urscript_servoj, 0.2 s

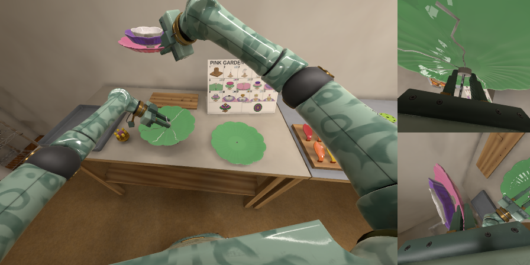R joints 91 15 -63 77 78 -67 131, 668 26 390, 67 54 -51, -41 -30 -86, 4. L joints 67 15 -52 46 120 -88 132, 608 64 96, 0 -71 -70, 100 0 0, 28. Torso joints 367. Base. Camera 134 -12 551, 65 -11 -76, -16 -99 0
servoj([1.5924, 0.2651, -1.1068, 1.3384, 1.3587, -1.1709, 2.2821]) # right
rq_move(245) # right
servoj([1.1611, 0.2605, -0.9118, 0.8091, 2.0880, -1.5426, 2.2957]) # left
rq_move(189) # left
set_torso([0.367])
set_base([0.000, 0.000, 0.0000])

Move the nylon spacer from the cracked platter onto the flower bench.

servoj([1.5840, 0.2737, -1.1028, 1.3573, 1.3346, -1.1513, 2.2877]) # right
rq_move(255) # right
servoj([1.1687, 0.2671, -0.9128, 0.8257, 2.0919, -1.5491, 2.3146]) # left
rq_move(211) # left
set_base([0.000, 0.000, 0.0003])
